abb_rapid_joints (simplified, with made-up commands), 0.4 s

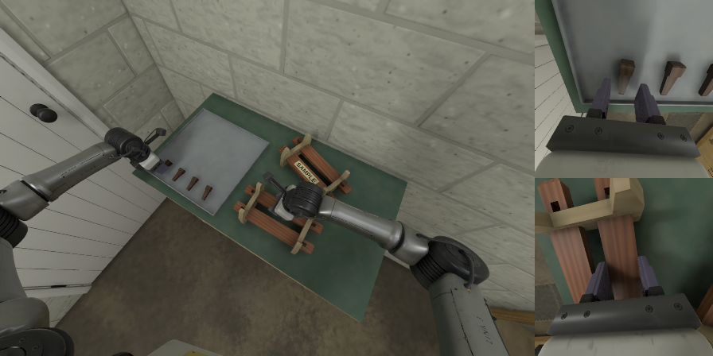R joints 55 23 -83 105 -126 66 7, 434 35 59, 12 41 -91, 96 -27 0, 43. L joints 36 68 -55 88 -106 66 -10, 476 506 38, 12 -6 -99, -43 -90 0, 38. Torso joints 624. Base. Head 15 64. Camera 220 16 702, 42 11 -90, 25 -97 0
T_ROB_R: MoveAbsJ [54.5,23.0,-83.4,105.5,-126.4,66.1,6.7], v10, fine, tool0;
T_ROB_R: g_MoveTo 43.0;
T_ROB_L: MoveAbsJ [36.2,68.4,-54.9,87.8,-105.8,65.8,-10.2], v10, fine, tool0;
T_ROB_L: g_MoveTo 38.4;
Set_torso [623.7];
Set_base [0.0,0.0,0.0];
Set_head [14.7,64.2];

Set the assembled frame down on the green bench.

T_ROB_R: MoveAbsJ [55.0,23.2,-84.1,105.3,-125.5,65.2,6.8], v10, fine, tool0;
T_ROB_R: g_MoveTo 33.1;
T_ROB_L: MoveAbsJ [35.6,66.7,-55.4,85.5,-106.6,64.4,-11.0], v50, fine, tool0;
Set_base [-0.1,0.0,0.0];
Set_head [14.5,64.1];
